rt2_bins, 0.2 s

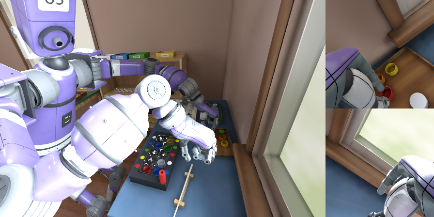R 616 -124 181, 0 0 -100, 100 -1 0, 22, tips 15 21 124, 16 73 126, 6 43 74, -10 40 66. L 656 185 66, 0 -3 -100, -100 7 0, 4, tips 15 -33 125, 16 -60 126, 6 -43 74, -10 -40 66. Base. Camera 620 -419 492, -26 85 -46, 96 25 -8

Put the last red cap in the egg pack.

0 128 128 128 128 128 128 195 128 128 128 128 128 128 128 128 128 128 128 128 135 135 120 130 128 128 245 128 128 128 128 128 128 128 128 128 128 128 128 128 128 128
